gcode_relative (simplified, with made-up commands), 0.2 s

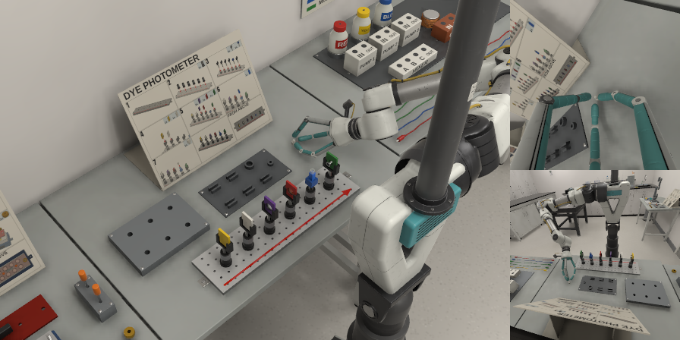R 562 -268 27, 76 28 -59, -56 -20 -81, 16, tips 0 -15 198, 11 7 198, -12 7 198. Base. Camera -378 707 1406, 51 -43 -75, -65 -76 0

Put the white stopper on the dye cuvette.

G91 G1 X7.8 Y2.4 Z-5.5 A0.0 B0.0 C0.0 S23.5
M100 (thumb) 0.0 -2.2 0.9
M100 (index) 3.3 1.8 0.7
M100 (middle) -2.4 1.6 1.0
